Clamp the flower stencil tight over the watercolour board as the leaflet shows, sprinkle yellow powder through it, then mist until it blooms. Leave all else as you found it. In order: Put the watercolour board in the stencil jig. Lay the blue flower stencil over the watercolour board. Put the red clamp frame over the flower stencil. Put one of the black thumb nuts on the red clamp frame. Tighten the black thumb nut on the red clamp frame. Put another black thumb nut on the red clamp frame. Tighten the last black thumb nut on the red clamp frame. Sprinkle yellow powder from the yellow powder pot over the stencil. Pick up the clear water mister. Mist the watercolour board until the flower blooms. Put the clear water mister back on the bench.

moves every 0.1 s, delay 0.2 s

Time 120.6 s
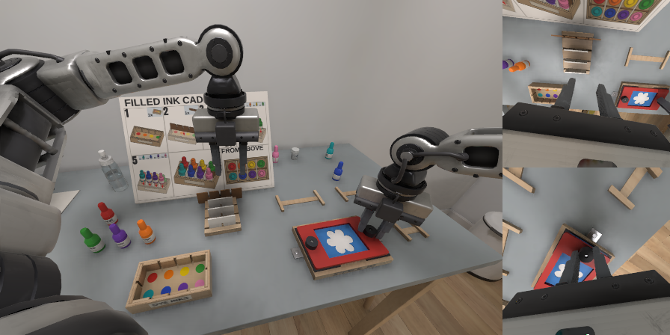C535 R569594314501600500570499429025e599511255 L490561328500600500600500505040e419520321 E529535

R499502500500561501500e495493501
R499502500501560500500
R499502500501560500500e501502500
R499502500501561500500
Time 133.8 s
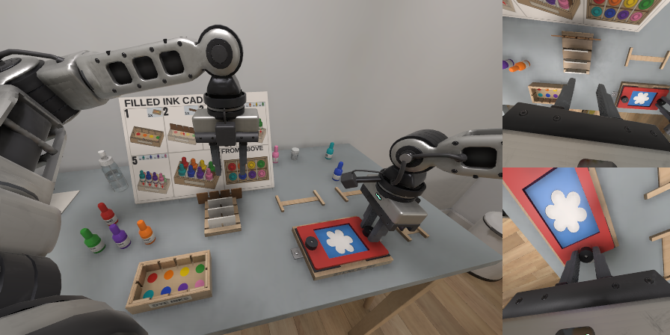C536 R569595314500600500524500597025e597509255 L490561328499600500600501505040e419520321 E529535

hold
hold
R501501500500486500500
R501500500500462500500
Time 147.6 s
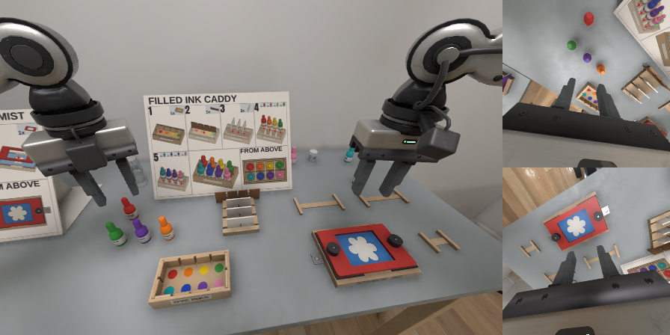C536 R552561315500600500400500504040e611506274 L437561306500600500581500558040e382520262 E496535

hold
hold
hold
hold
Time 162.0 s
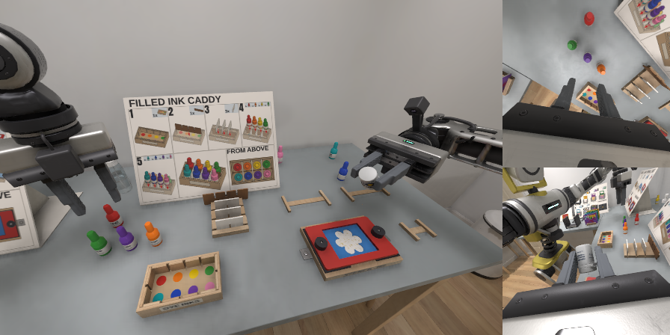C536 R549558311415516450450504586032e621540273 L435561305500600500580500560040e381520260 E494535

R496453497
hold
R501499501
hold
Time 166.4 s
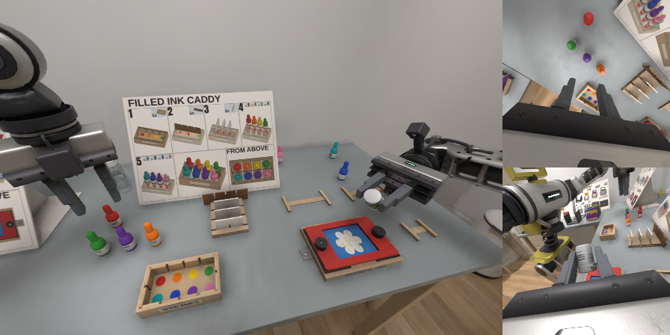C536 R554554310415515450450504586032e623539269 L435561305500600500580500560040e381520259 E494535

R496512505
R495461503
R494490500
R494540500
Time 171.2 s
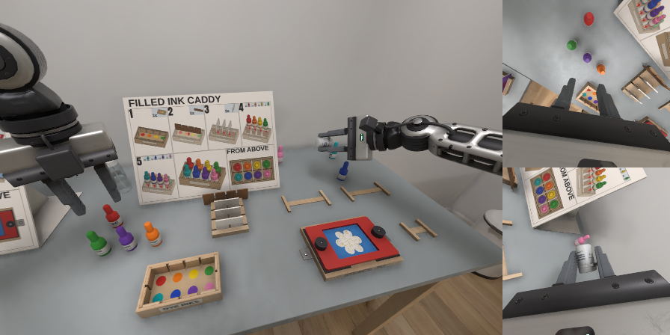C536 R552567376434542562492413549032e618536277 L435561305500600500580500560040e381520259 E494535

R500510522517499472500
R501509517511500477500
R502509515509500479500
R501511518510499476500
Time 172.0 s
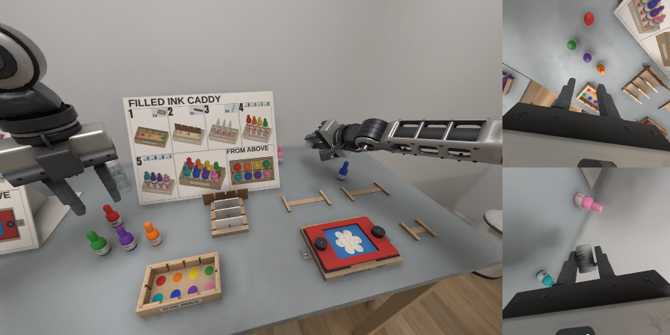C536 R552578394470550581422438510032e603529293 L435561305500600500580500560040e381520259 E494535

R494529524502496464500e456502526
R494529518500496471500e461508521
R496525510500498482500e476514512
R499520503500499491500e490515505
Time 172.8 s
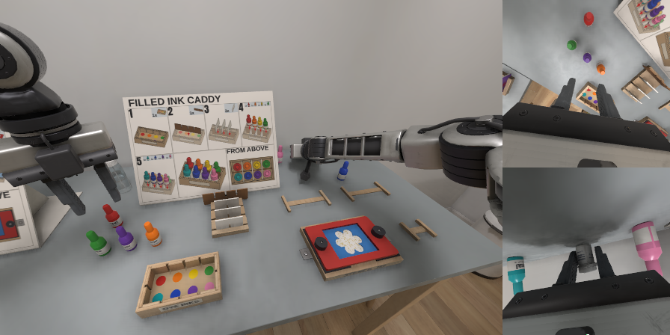C536 R549598407500556583400500499032e583537306 L435561305500600500580500560040e381520259 E494535

hold
R500501500499500500526
hold
hold
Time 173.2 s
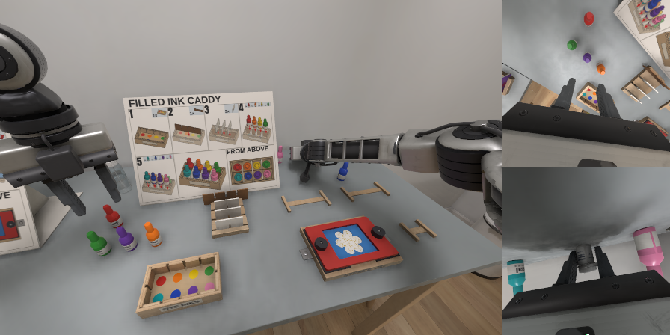C536 R549598407500556583400500499032e583536306 L435561305500600500580500560040e381520259 E494535

hold
R500499499 L499500501500500500534
R500494492 L494502507503501501500
R500489485 L488505515506503502500
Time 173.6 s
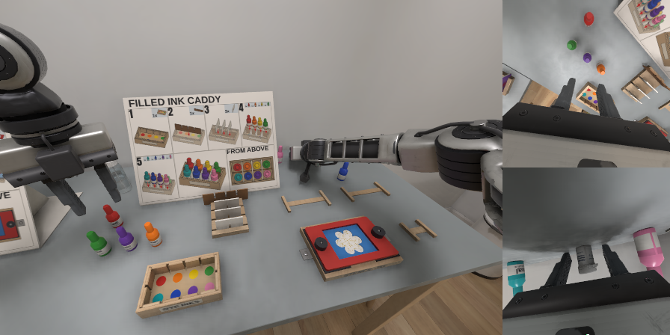C536 R549598407500556583400500499058e583536306 L435561305500600500580500560040e381520259 E494535

R501485480 L480507526512505503500
R501485477499501501500 L474508535518507505500
R503484473495502503500 L471508538521509507500
R506483467490504505500e519476486 L471508538524510508500
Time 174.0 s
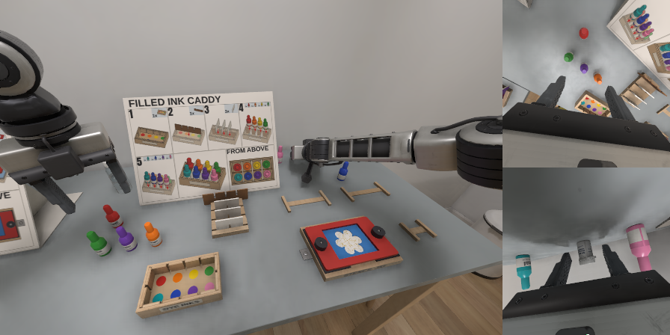C536 R549593400500556583400500500058e590532302 L429564313497599513583496555074e379523256 E494535

R509480460485507508500 L472508537525509510500
R510478454480510510500 L473509536525509511500
R511478452477512511500 L474511536524509511500
R510479452475513510500 L474513535524508512500
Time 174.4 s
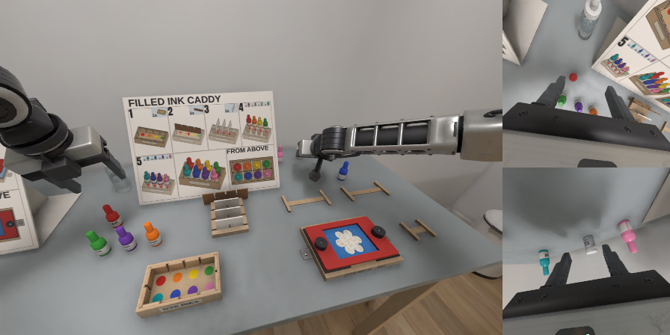C536 R552585384500569572401491509058e600522294 L416567330488588547591490541074e375528249 E494535

R510479452474514509500 L475518533523507513500
R510478452474515508500e508485487 L477522530521506512500e497512493
R510477451475516507500e506485488 L483523522516505509500e499509497
R511476450475517505500 L489520514511504506500
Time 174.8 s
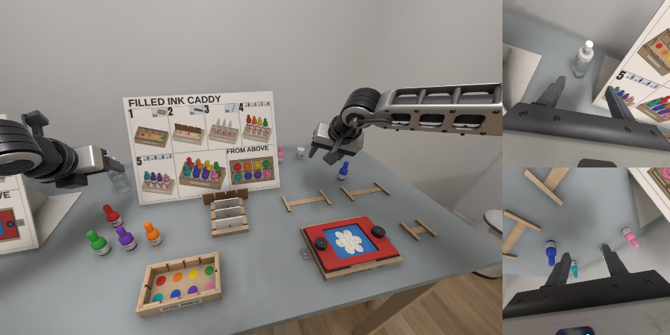C536 R557574361500592539408485536058e606515287 L404575346481561577596497527074e373535245 E494535

R511476450477515503500 L495513507
R510477453481513502500 L499505502
R509483462486509501500
R507489473491506500500
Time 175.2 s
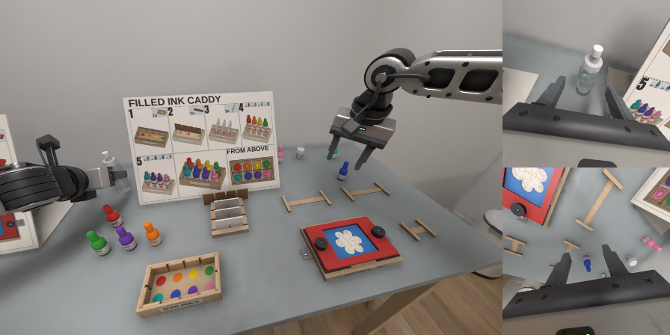C536 R561564340500600509419495559058e610512281 L401581350480553583597500523074e373537245 E494535

R503495485495503500500
hold
hold
hold
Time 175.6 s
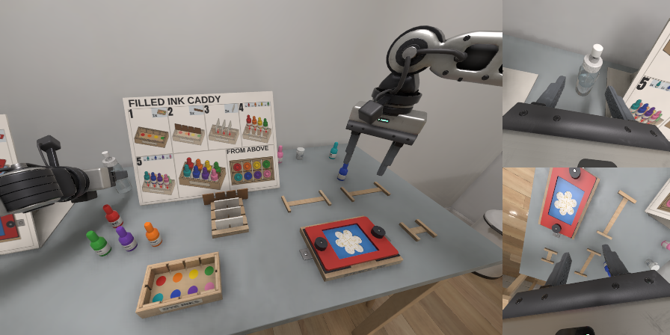C536 R563561332500600501422500563058e612512279 L401581350480553583597500523074e373537245 E494535

hold
L499505506501504500500
L498509512501508500500
L497512515500510501500
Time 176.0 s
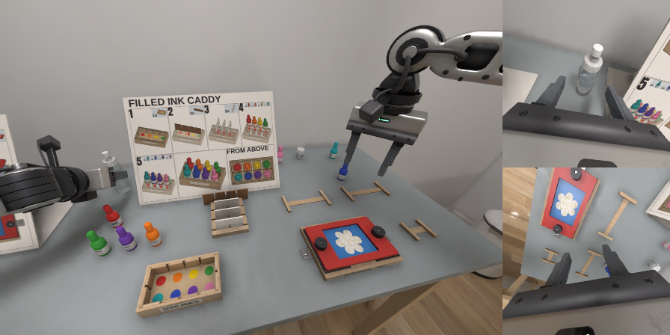C536 R563561332500600500422500563058e611511279 L401581350481552583597500522074e373537245 E494535

L498511516500510501500
L499512517500506500500
L498511517
L498510515500501500500
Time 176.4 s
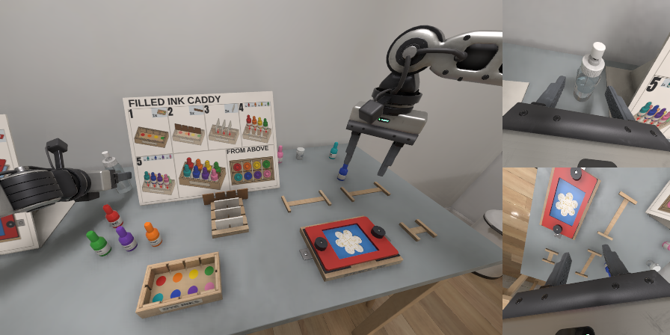C536 R563561332500600500422500563058e611511279 L400586357492552585600501509074e374538248 E494535

L499507512
L499505507
hold
hold
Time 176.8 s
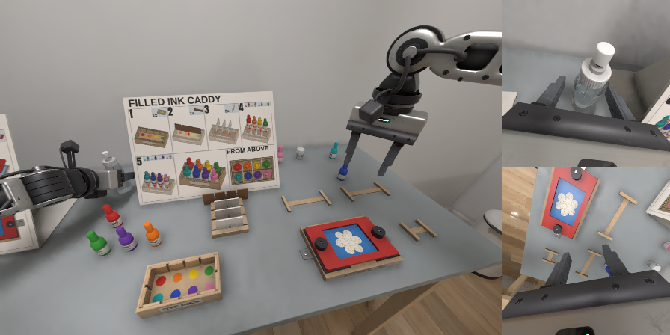C536 R563561332500600500422500563058e611511279 L399590363493552585600500508074e376539253 E494535

hold
L500500500500500500460
L500500500500500500460
L500500500500500500460
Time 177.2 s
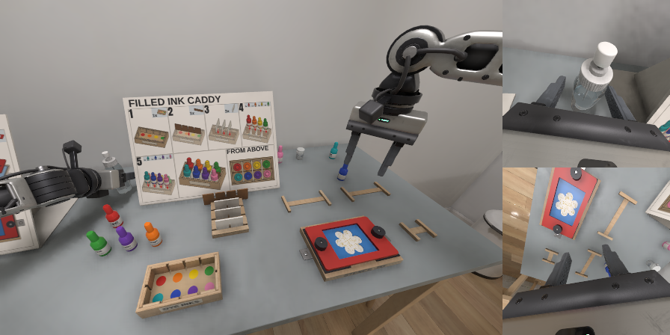C536 R563561332500600500422500563058e611511279 L399590363493552585600500508071e376539253 E494535

L500500500500500500490
L500495499500500500490
L501486497500500500490
L502475491
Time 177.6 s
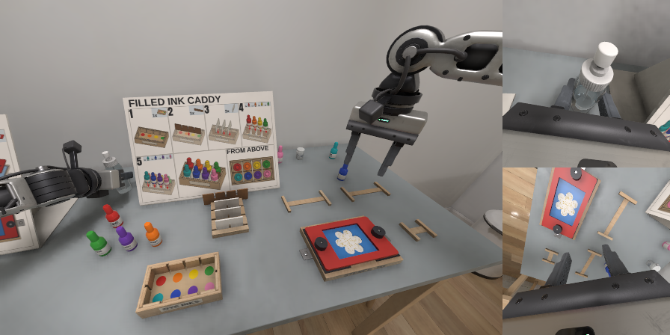C536 R563561332500600500422500563058e611511279 L399590363493552585600500508040e376539253 E494535

L505465482
L506463476
L507467477
L513475480499501502500
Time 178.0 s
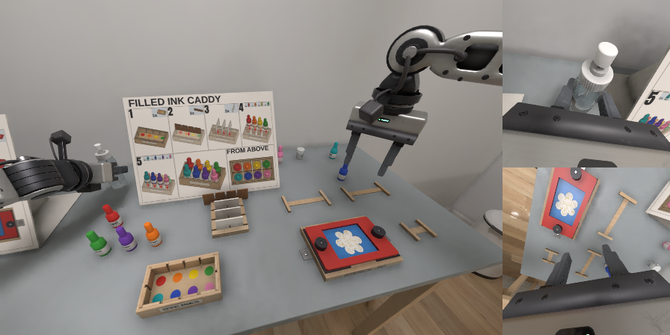C536 R563561332500600500422500563058e611511279 L400578357493552585600500508040e373535245 E494535

L525482481497502504500
L537488480495504506500
L546492479494506507500
R499500497499496502500 L551494479492507508500e508485523
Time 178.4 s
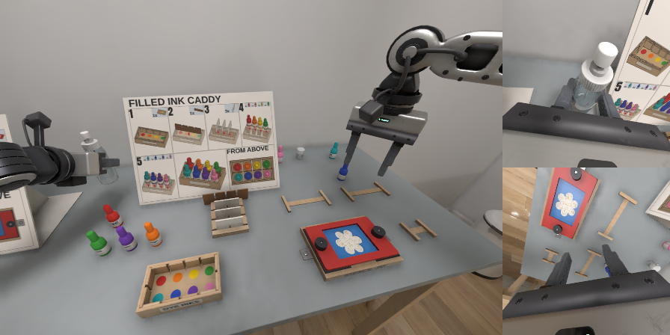C536 R563561332500600500422500563058e611511279 L409568348493554584600505505040e373533243 E494535

R496501493499488504500 L552495479491508510500
R493501489499478508460e507504493 L552496479491509511500
R490501485500469512460 L553498478490510510500
R491500484501464514460 L553500478490511510500
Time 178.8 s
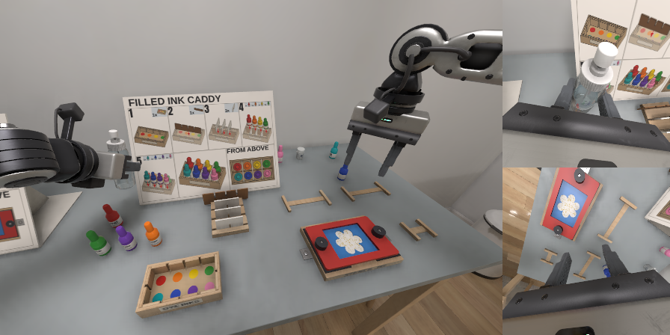C536 R562561330496600499415497553058e613513277 L430565339494563578598518493040e377526254 E494535

R491501485503462515481 L553501479489512511500
R491500487505462515500 L553502479489512511500
R492500487506463516500 L553502479489513510500
R492500487508463517500 L553503479489514509500
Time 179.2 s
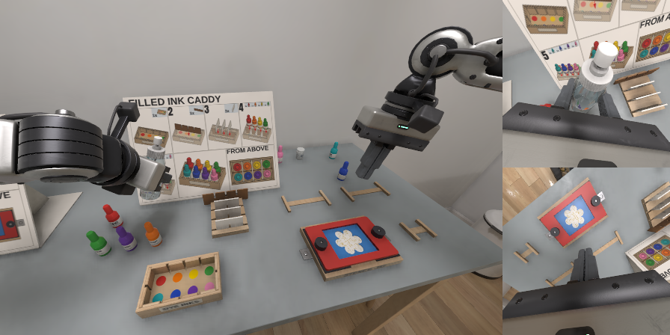C536 R557562323474596494404474495000e618519273 L456566328495575566590532470040e390517272 E494535

R492500488510464517500 L552505479489514509500
R492499488512465517500e508509488 L552507479490514508500
R492499488514466518500 L552508479490514508500
R492499488516467518500 L553509479490513507500e552494521
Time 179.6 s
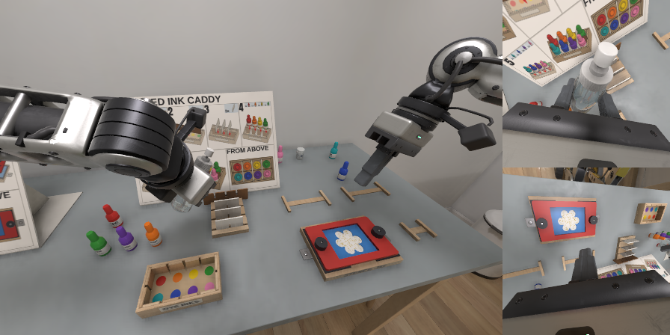C536 R554562318456589488430457443000e622524268 L479568319497584554576537447040e410511286 E494535

R492500488517468519500 L552511479491513506500e552497517
R491499487518469520500 L551514480492513505500e551503514
R490500487520470520500 L550517480492512504500e550507511
R489501487522472519500 L547521481493510503500
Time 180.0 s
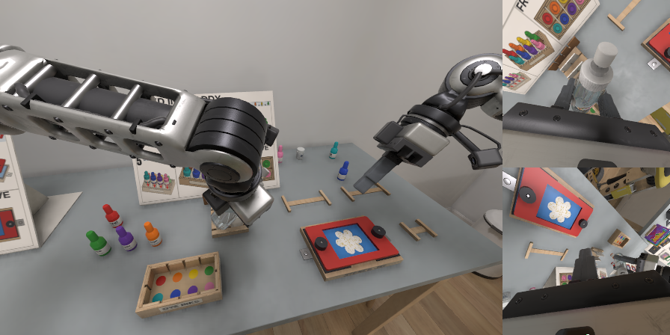C536 R551561313441579484472461412000e625529263 L499572311497590544562536430040e433510294 E494535

R488502487522474519500 L542525483495509502500
R488504489518479516500 L530527488496507501500
R488507493512487510500 L514524494
R487509495506494505500 L503517499500501500500
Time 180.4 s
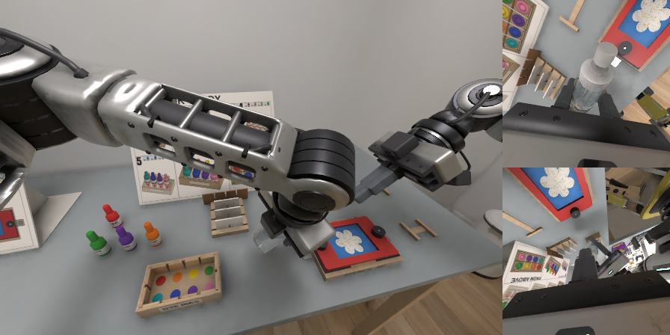C536 R546562307427566480518490402000e626533259 L519582303499593535549532419040e451516297 E494535

R485511495502498502500
R488509496 L500501500
hold
hold
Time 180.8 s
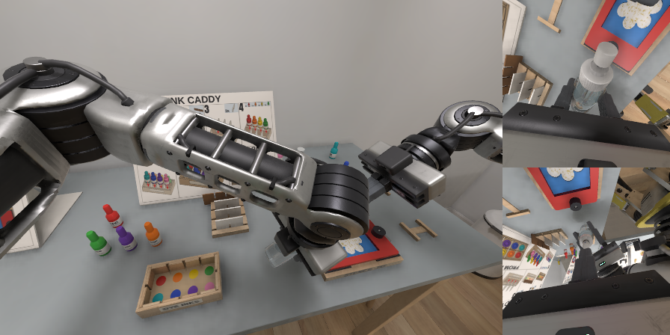C536 R540566305424562479527500404000e626534260 L521588302499594535548531418040e453519297 E494535

hold
R496505499501500500500
R491509498
R486512497
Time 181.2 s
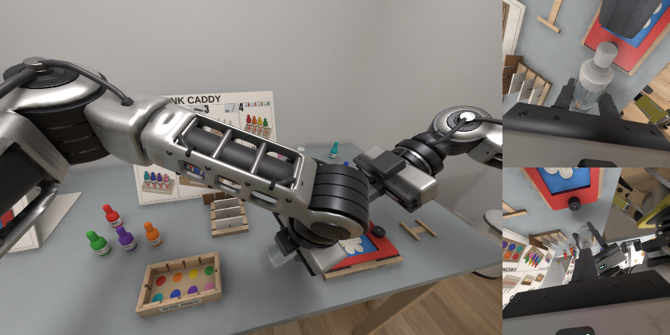C536 R539567305424562479527500404000e626534261 L521588302499594535548531418040e453519297 E494535

R485513496
R489509496
R495504497
R503497499
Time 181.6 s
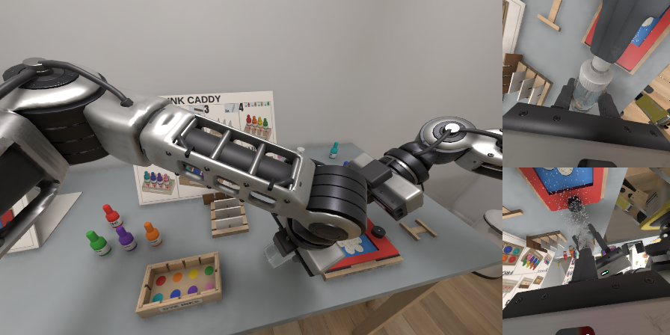C536 R534571304424562480526501404000e625534263 L520589302498594534548531418040e452519297 E494535

R509492501
R506494501
R501499500
R493506498
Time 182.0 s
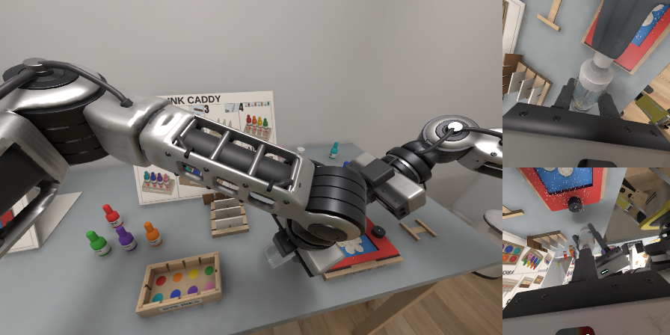C536 R537569304424562480527501404000e626534261 L521588302499594535548531418040e453519297 E494535

R488510496
R489509497
R495504498
R503497499
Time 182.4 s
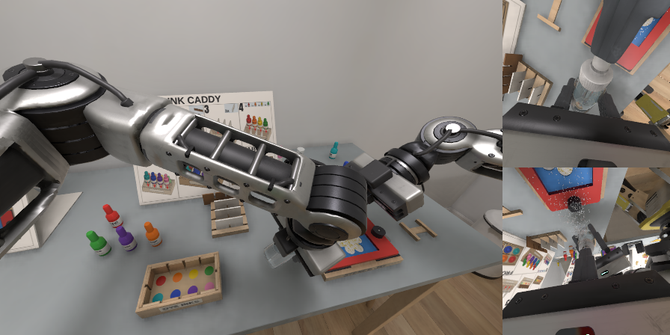C536 R534571304424562480526501404000e625534263 L520589302498594534548531418040e452519297 E494535

R509492501
R506494501
R501499500
R493506498
